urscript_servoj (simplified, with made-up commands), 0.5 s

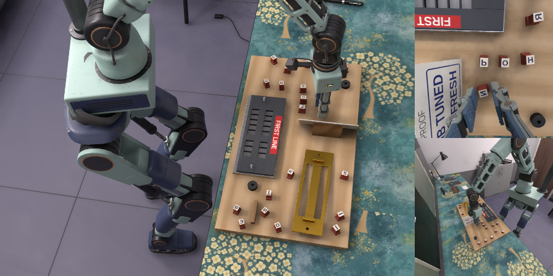R joints 4 44 -10 99 12 38 -23, 535 -100 52, 0 1 -100, -3 100 1, 26. Torso joints 324. Camera 319 -952 1270, -6 54 -84, 99 -5 -11
servoj([0.0655, 0.7637, -0.1806, 1.7253, 0.2157, 0.6696, -0.3985])
rq_move(208)
set_torso([0.324])

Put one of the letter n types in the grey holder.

servoj([0.0655, 0.7604, -0.1814, 1.7265, 0.2150, 0.6721, -0.3986])
rq_move(239)
